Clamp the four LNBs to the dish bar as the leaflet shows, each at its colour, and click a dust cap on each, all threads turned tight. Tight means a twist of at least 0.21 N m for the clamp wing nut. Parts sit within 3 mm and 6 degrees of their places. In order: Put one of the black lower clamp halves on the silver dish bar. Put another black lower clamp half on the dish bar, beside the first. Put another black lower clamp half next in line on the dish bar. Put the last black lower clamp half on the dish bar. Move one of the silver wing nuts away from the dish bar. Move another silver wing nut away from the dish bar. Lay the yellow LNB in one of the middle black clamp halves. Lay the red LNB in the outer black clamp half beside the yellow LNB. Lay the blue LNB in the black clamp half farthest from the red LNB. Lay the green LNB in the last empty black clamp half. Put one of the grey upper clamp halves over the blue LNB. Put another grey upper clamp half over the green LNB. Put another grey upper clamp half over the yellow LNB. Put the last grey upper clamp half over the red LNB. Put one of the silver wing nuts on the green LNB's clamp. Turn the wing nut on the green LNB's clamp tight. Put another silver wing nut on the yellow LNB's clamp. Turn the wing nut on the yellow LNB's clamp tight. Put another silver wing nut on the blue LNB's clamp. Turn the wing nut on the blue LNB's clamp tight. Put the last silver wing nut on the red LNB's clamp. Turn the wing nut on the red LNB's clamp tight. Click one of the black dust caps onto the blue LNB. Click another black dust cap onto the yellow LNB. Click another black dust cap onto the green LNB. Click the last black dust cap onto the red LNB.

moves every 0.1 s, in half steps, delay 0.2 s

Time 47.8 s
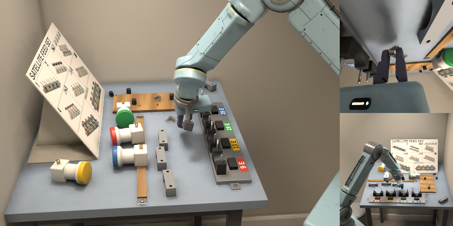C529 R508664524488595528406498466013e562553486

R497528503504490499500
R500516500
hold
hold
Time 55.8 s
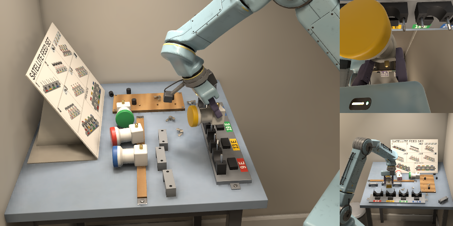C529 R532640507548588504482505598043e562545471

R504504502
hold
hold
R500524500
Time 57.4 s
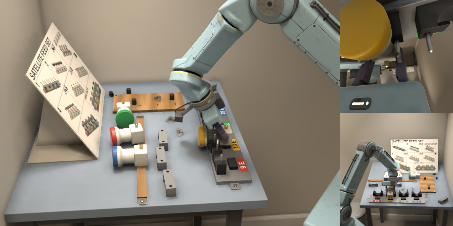C529 R538658509553585503495499600043e554554474

hold
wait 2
R500482500
R497460500
R484436503498498504500
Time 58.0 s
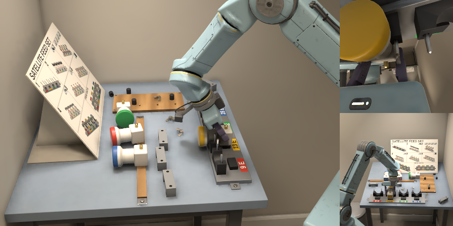C529 R538658510553585503495499600051e554554475

R461422507498496510507e529470496
R428440512496494517500
R398470517496494522500
R382492520497492527500
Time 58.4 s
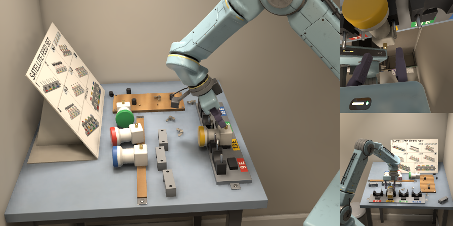C529 R533645510549587503494500600051e559548473

R381500521497490530500
R377504520495490531500
R377506520495490531500
R378508521497490530500
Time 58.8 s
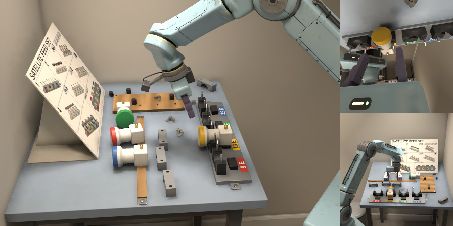C529 R509641515532595503487501599058e555554476

R385516520498490528500
R400542516498492525500
R424564513499494520500
R457562508499496511500e483554520
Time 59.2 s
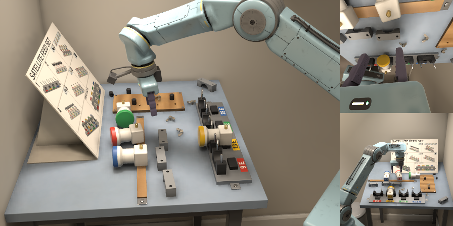C529 R483643519511599501480501598058e546569482

R484546503
R498524501
R500512500501500502500
hold
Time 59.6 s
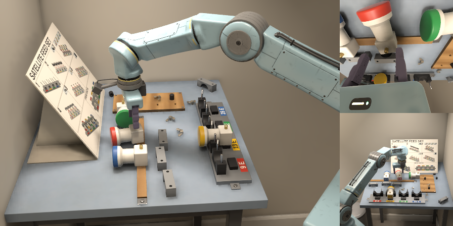C529 R472654521502600501477500597058e542581486

hold
R500522500
R500542500
R500544497
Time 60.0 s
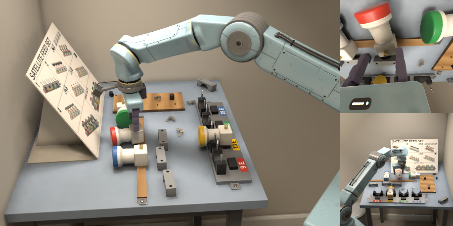C529 R472656521501600501477499597058e542581486

R500530497
R500516497
hold
hold
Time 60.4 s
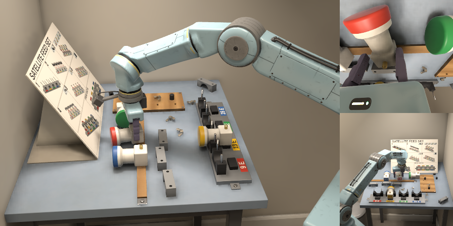C529 R472664520501600501477499597058e540584486

R500498500500500500475
hold
hold
hold
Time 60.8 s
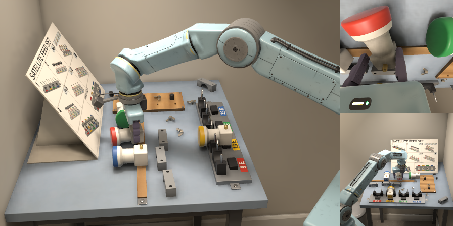C529 R472664520501600501477499597057e540584486

hold
hold
hold
hold
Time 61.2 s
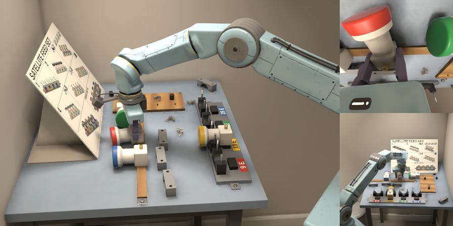C529 R472664520501600501477499597043e540584486

R502482499
R504460499
R509430495
R518410490
R537404478500504500500
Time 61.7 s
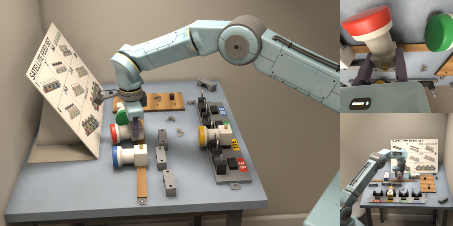C529 R473660520501600501477499597043e541582486

R557414469500506500500
R574446460500506500500e563402477
R583476455499508498500e564412476
R593492451499508498500
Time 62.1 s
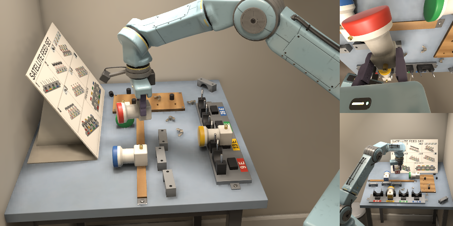C529 R481641516501600502479499598043e549563481

R599498446498508501500
R600500445500510500500
R603498445499510498500
R600498445499508498500
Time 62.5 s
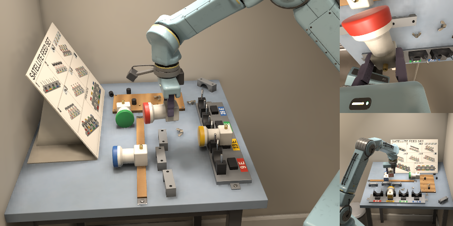C529 R501638505500600501485499599043e564545474

R602500446499508498500
R599508446499510498500
R591518450500508500500
R561526466500506500500
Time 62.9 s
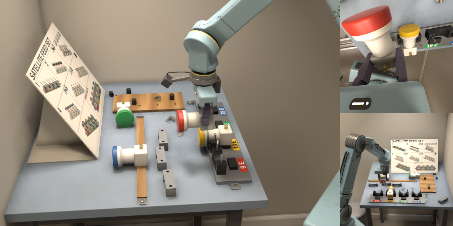C529 R523638493501600501492499600043e578532465

R528530484e501502507
R509522495
R503510500
hold
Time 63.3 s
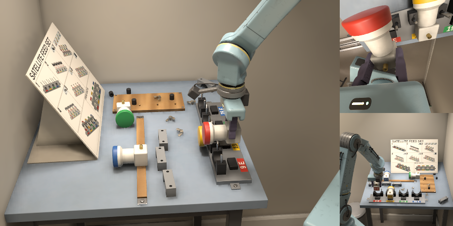C529 R537643485501600501496499600043e584529462

hold
R500522500
R500546500
R499560498
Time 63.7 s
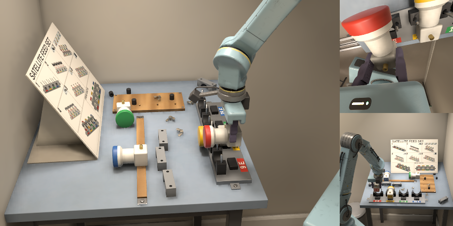C529 R537644485501600501496499600043e583529463

R502558499
R500544500498500501500
R500528500
R502514499
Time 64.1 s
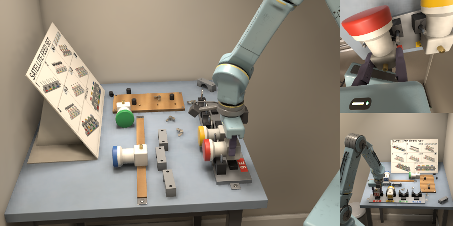C529 R537654485501600501496499600043e575535466

hold
hold
R500502503500500500510
R500502503500500500508
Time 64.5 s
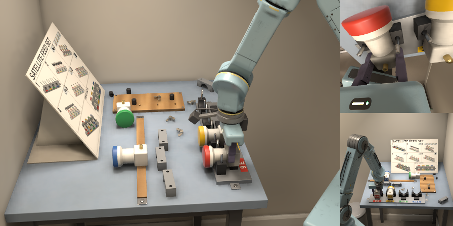C529 R538660485501600501496499600043e572537468

hold
hold
hold
hold
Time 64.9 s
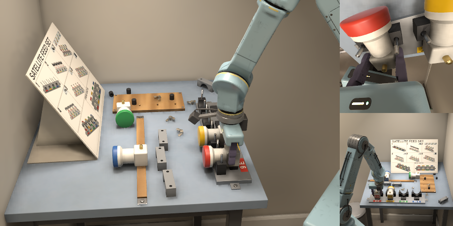C529 R538660485501600501496499600051e572537468

hold
R500480500
R497456500500496500500
R487430501500480500500
R472418498500458500507
R455442497500432500500
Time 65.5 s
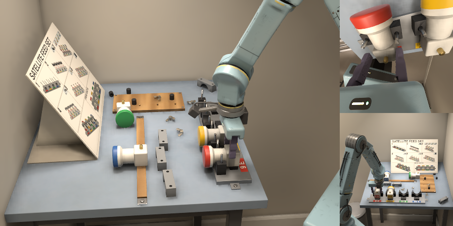C529 R537655485501600501495499600051e575534466

R442474497499412498500
R434492497500402497500e478522532
R435498495500402500500
R435500495500402500500
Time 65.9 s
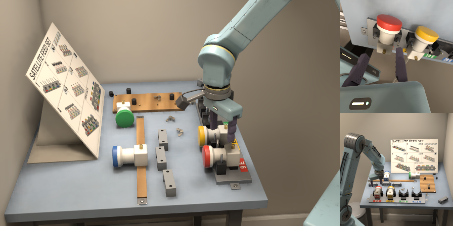C529 R528643484501600500449500586058e580532466

R432502495500400500500
R435502495500400500500
R436500497500402500500
R435500495500402500500
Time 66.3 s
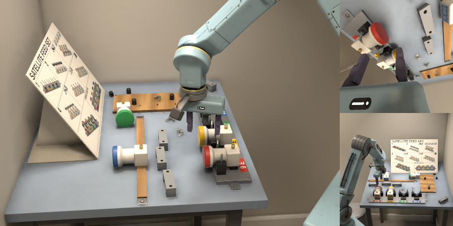C529 R512643483501600501402501517058e573538474

R437502494498402501500e466540535
R435500495498400501500e466544535
R435500495500402500500e464546526
R437502494500404500500
